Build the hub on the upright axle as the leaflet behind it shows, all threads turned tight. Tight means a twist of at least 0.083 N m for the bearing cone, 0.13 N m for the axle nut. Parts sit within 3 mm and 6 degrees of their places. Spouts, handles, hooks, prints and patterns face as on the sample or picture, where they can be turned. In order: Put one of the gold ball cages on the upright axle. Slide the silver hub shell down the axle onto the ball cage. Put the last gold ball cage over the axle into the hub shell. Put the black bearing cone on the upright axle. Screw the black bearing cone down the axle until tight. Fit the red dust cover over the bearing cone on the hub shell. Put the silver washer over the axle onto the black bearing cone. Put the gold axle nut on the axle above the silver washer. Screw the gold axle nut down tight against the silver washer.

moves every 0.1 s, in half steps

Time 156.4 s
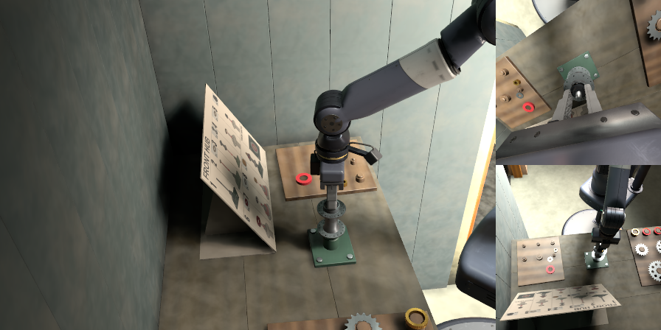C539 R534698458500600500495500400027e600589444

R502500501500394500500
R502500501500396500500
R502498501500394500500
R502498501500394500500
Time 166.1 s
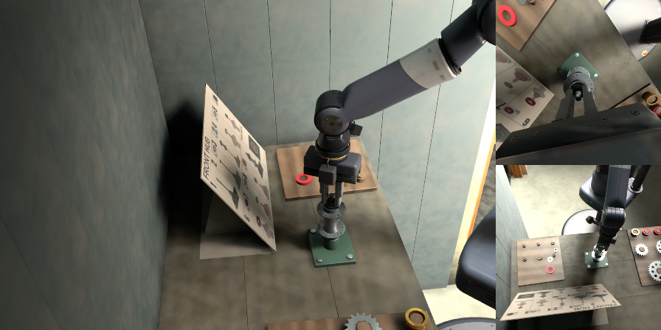C539 R534698458500600501587500451019e600589444

R502500501499598502500
R502500501499598502500
R502500501499600502500
R502500501500600500500
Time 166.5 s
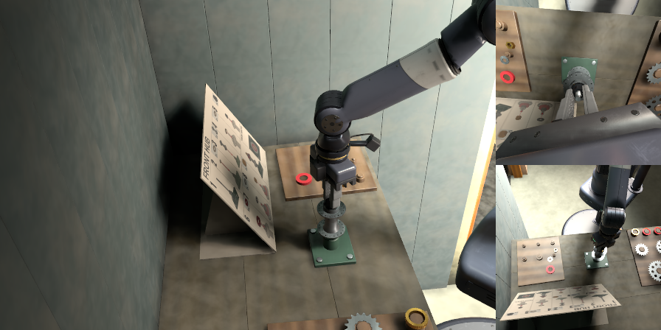C539 R534698457500600501530501404019e600589444

R502500501500598500500
R502500501499600502500
R502500501499598502500
R502500501499600502500
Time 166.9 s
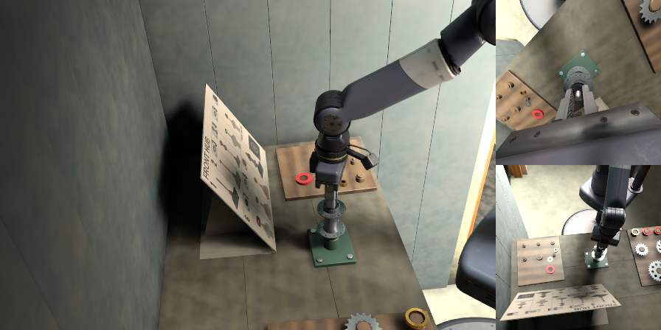C539 R534699457500600500457501410019e600589444

R502500501499600502500
R502500501499598502500
R502500501500598500500
R502500501500598500500
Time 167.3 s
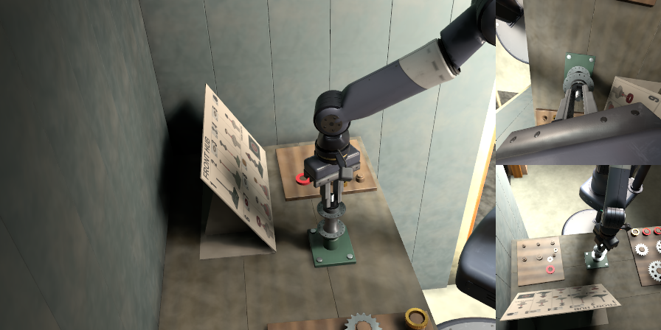C539 R534699457501600500407501464019e600589444

R504500501499600502500
R504500501499600502500
R504500501500596500500
R504500501500576500500
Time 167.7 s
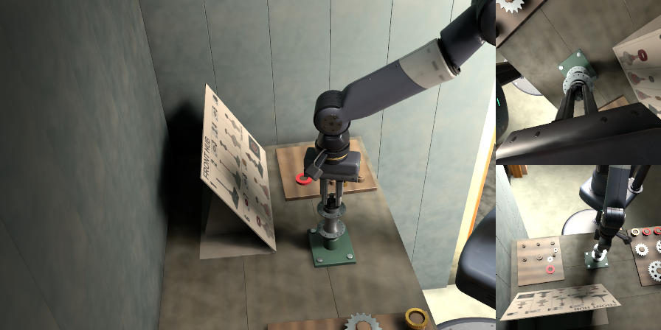C539 R534699457500600500407500537019e600589444

R504500501500550500500
R502498501500482500500
hold
hold
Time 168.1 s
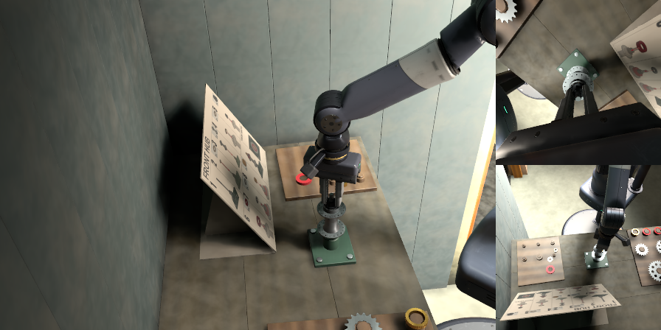C539 R534699458500600500408500539019e600589444

hold
hold
R502498501500508500500
R502498501500514500500
hold
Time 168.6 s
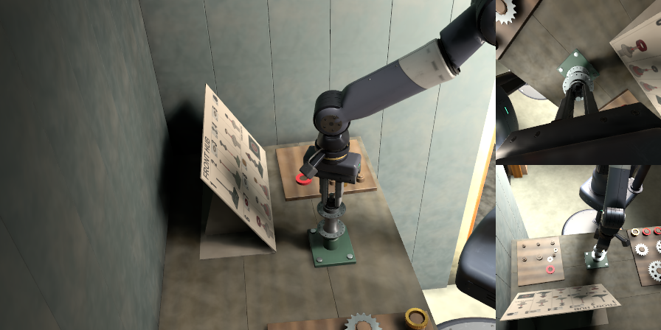C539 R534699458501600500409501543019e600589444

hold
R502498501500504500510
R502498501500504500508
hold
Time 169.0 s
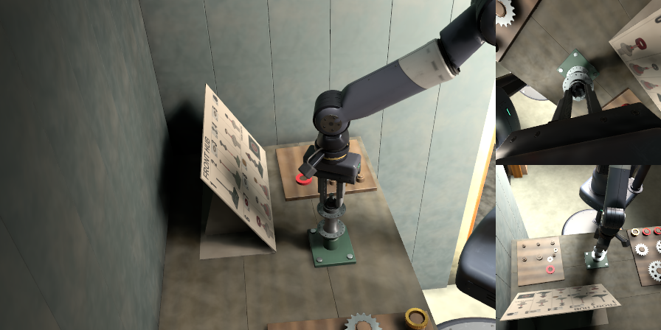C539 R534699458501600500410501544028e600589444

hold
hold
hold
R502500501500462500500
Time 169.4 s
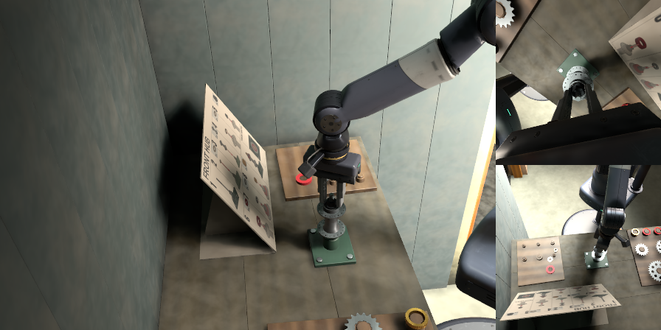C539 R534699458501600500409501541027e600589444

R502500501500424500500
R502498501500410500500
R502498501500410500500
R502498501500410500500
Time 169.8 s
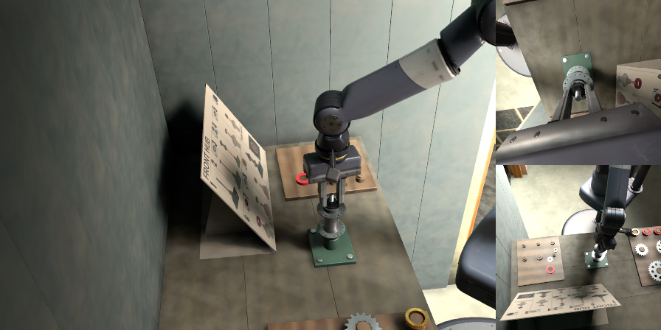C539 R534699458500600500403501475027e600589444

R502500501500410500500
R502500501500410500500
R502498501500416500500
R502498501500448500500
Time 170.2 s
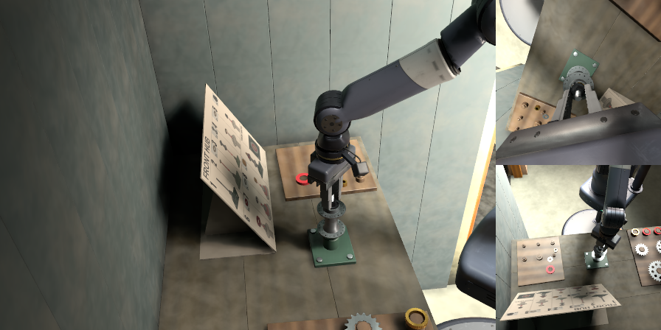C539 R534698458500600500437500422027e600589444

hold
hold
hold
R504482501
R504462501
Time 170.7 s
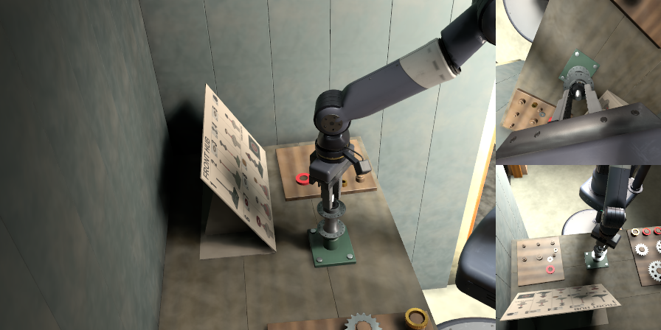C539 R534697458500600500439500421027e601588444

R502436501
R501420504500498500529
R501440517499490497500
R500474527495480494500
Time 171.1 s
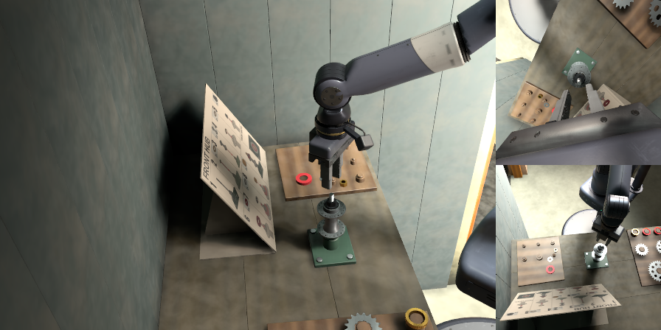C539 R534683459501600500442501419036e607586443

R498498527494472492500
R500504521497466491500
R502508520497464491500
R502510521497464491500
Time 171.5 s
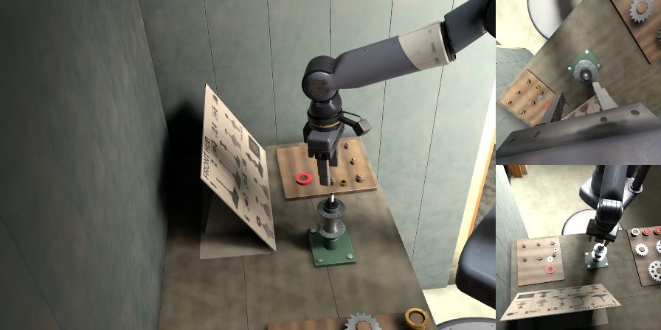C539 R533684464507600498463501407056e602588446

R502514521497466491500
R501514523499466491500
R502514526499464489500
R502516528499464489500
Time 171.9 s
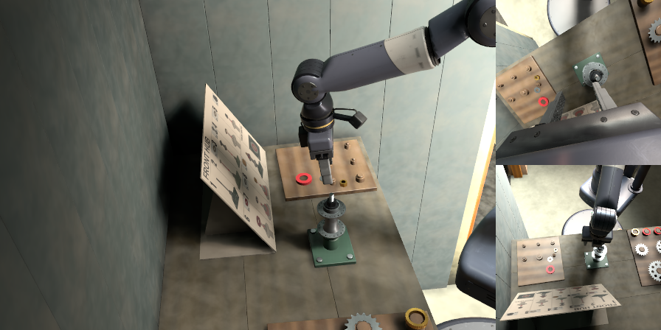C539 R533687469516599499490500401056e597591449

R499518529499466489500
R499518529501466490500
R500516527502466492500
R502516528502466492500
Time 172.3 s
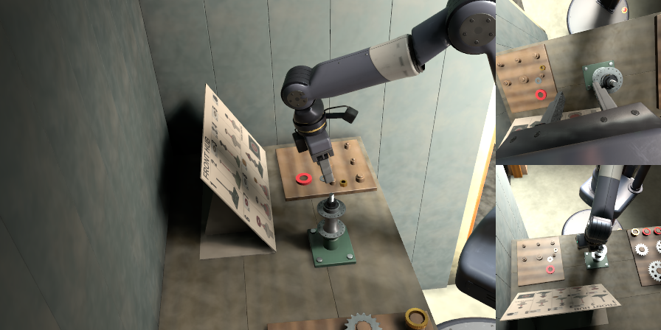C539 R533691475523597504517500401056e591595451

R501516530503466490500
R499516531503464490500
R499516529505464491500
R499516531505464491500
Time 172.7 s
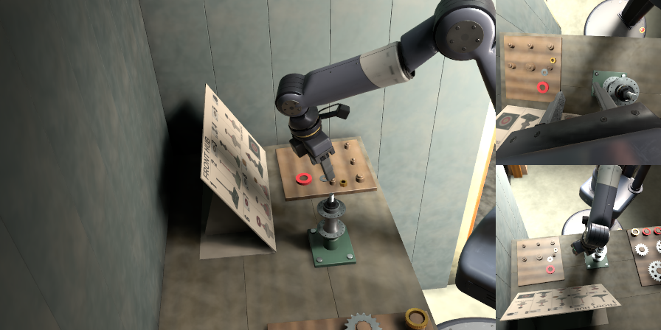C539 R532695482527595513542500409056e587598452

R497518530505466491500
R499516531507466492500
R499516531507464492500
R497516529506466494500
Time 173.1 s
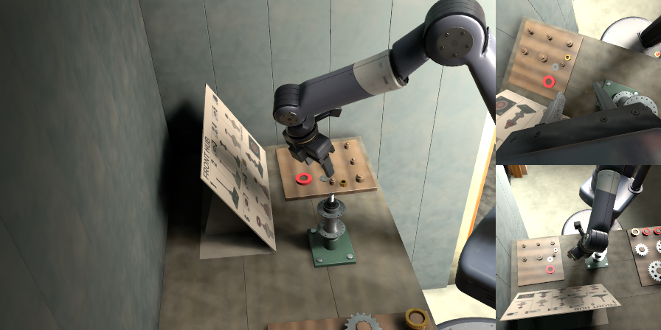C539 R531699489529593525565500424056e584601453

R497516530508466494500
R497516530508464494500
R497516530508466494500
R497516530510466495500
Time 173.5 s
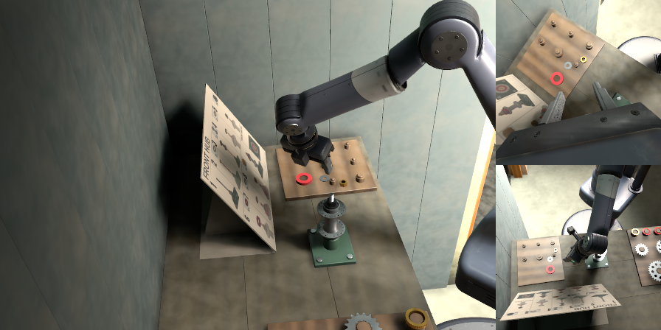C539 R530703496525589537583500444056e582602453

R495514530509464497500
R495514530509466497500
R495516530509466497500
R495516530509464497500
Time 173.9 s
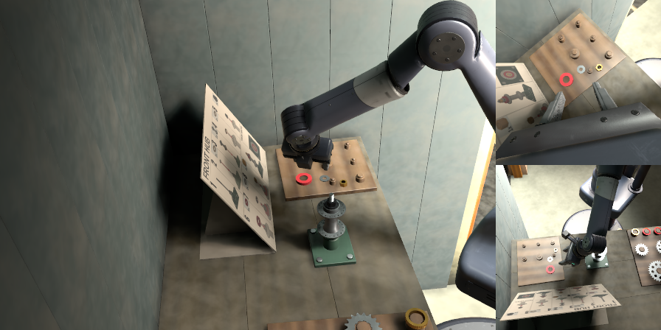C539 R529707502517586549595500468056e581603454

R493514529511464499500
R493516529511466499500
R493516529511466499500
R493516529510464501500
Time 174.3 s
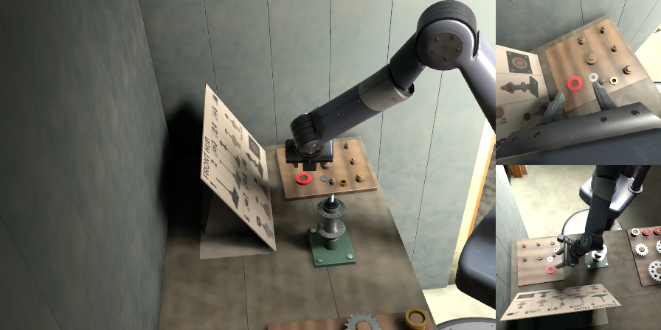C539 R527711509503581558600500495056e582603455

R494514527510464501500
R494514527510466501500
R494514525510466503500
R493514523510466503500
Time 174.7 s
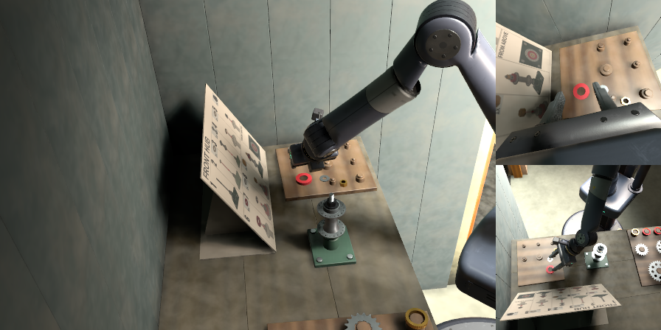C539 R525715515486577562598500522056e582603459

R494516519510470503500
R495520517508478502500
R498526512504488501500
R500528506
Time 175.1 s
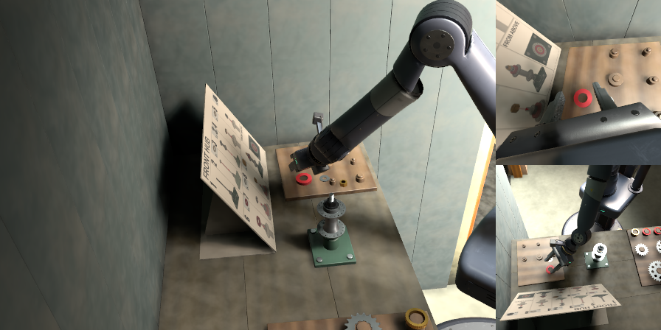C539 R523719518474573563592500538056e581606462

R501518503
hold
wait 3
R503498499
hold
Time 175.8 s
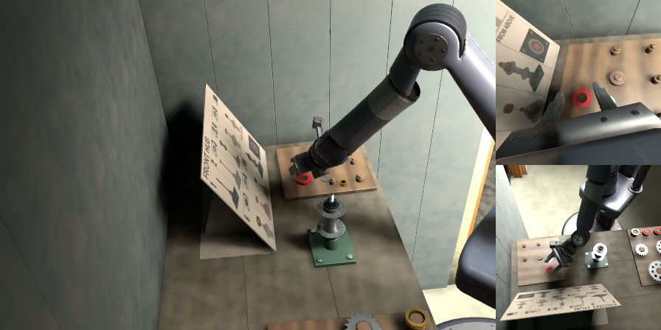C539 R523722519474573563592500538056e580607463

hold
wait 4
R502510501
R502522501
R502526501
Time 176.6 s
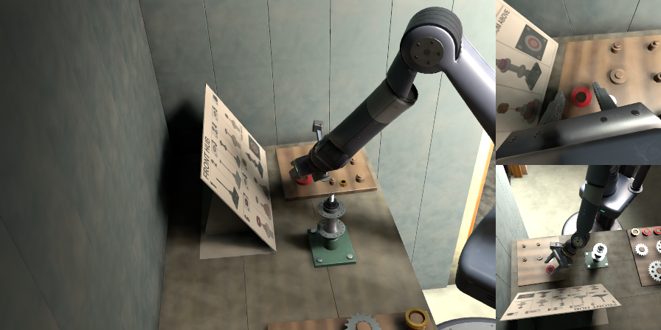C539 R523725519474573563592500538056e579609464

R502524501
R503522499
R503516499
R503508499
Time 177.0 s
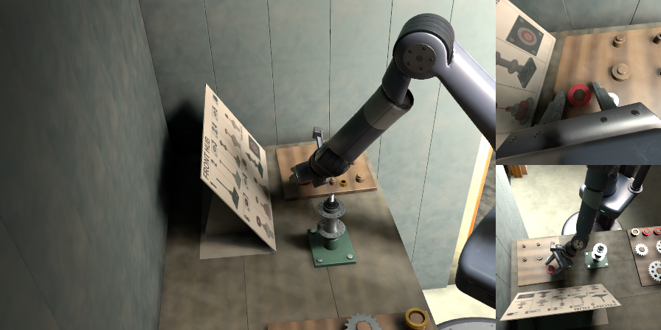C539 R523730519474573563593500538056e576612465

R502502501
hold
R502498501500498500482
hold
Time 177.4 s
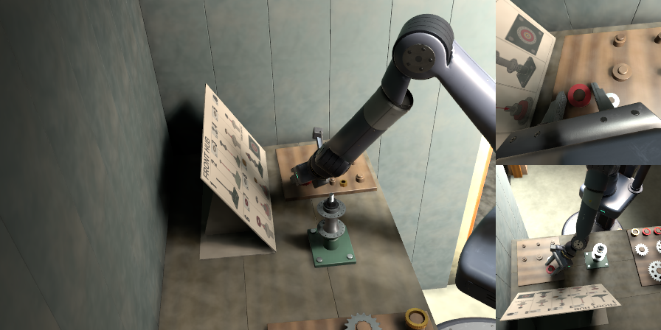C539 R523730519474573563592500539046e576613465

hold
hold
hold
R503498499499500502495
hold
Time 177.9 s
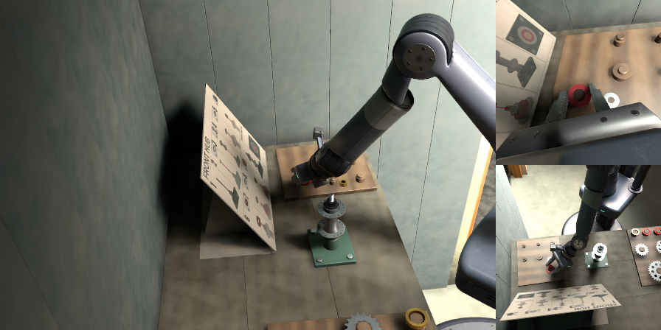C539 R523730519473573563592501539043e576612465

hold
hold
R502486501
R502470501
R502456501
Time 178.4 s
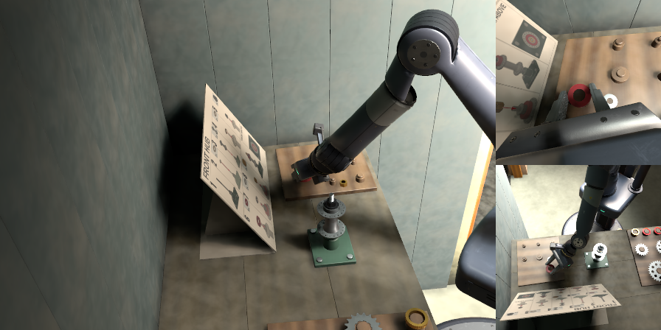C539 R523726519473573563592501539043e578610464

R503444499
R504424495
R505412485
R508416461500496500500
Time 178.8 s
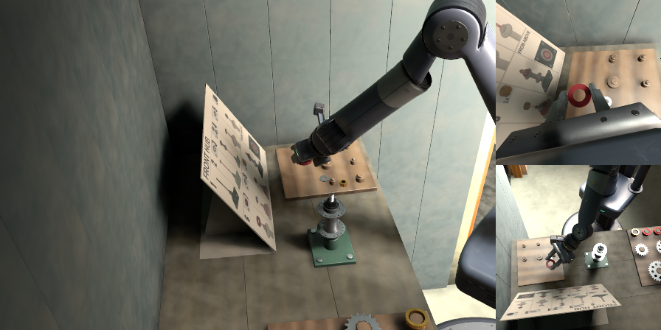C539 R524709516473573562592501539043e586601460

R513428437501488498500
R516442421501482498500
R515452411500478500500
R515460404497478501500
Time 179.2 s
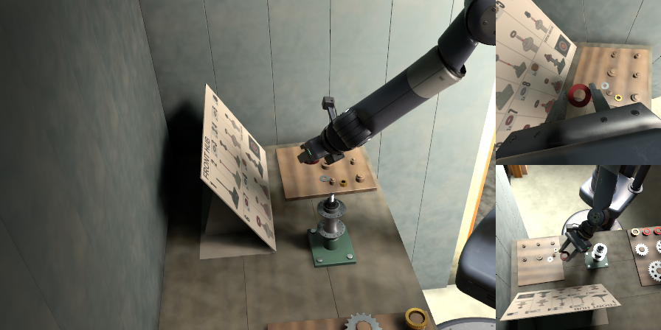C539 R526697498464573558585500552043e598590449

R517466405498480499500
R517468405500480500500
R517466405500480500500
R517466405500480500500
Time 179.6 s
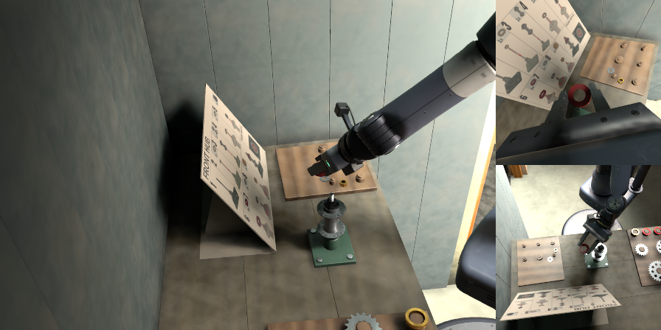C539 R530689477456573552577500564043e611584440

R517468407498480499500
R514474414498480499500
R513486431500484500500
R507508458500490500500
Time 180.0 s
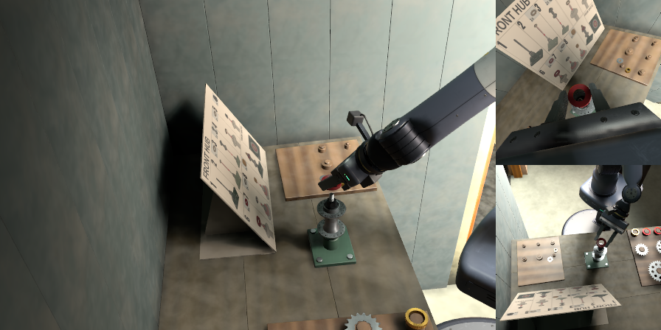C539 R533685459450573546567500574043e621581435

R502522486
R501518498
hold
hold
hold
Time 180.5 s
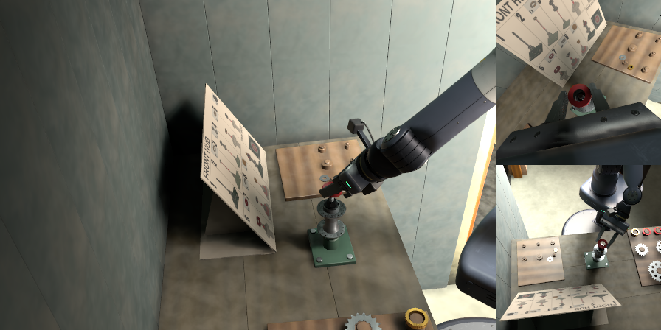C539 R533688459449573546567500574043e619582435

hold
hold
R501500503
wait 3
R499508502
R499518502
R502526501
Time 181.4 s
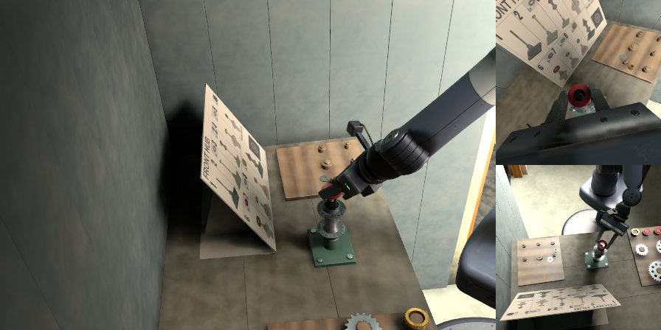C539 R533690459450573546567500574043e616582435

R502526501
R502524501
R502518501
R502514501
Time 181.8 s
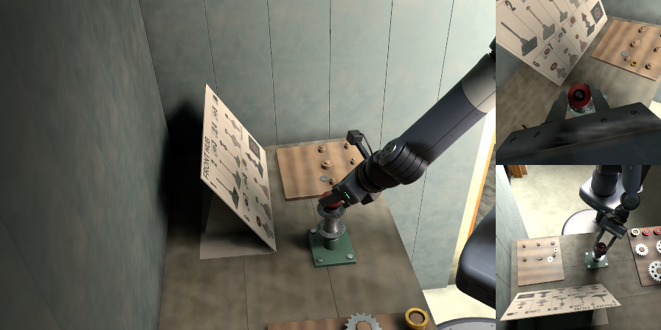C539 R533695459450573546567500574043e612584434

R502510501
hold
R502502501
hold
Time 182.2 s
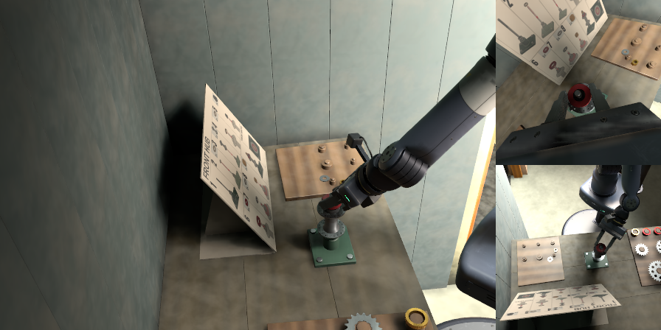C539 R533697459450573546567500574043e610584434

hold
R501504503500500500490
R501510503
R502512501
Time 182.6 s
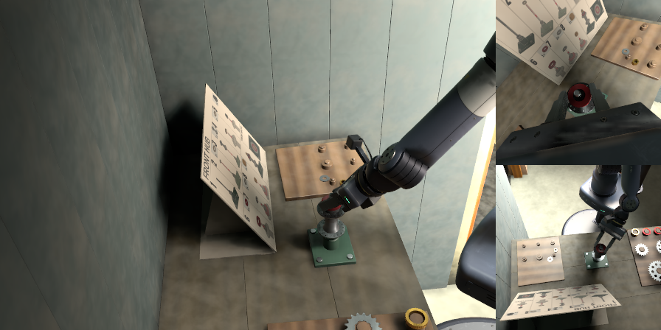C539 R533698459450573546567500574042e609585434

R502512501
R502514501
R502516501
R502520501
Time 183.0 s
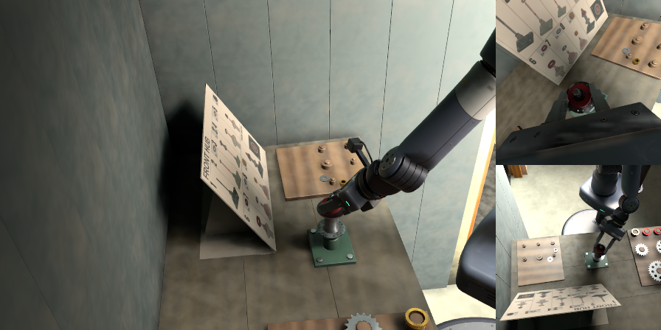C539 R533700459449573546567500574042e607585434

R502526501
R502532501
R502538501
hold
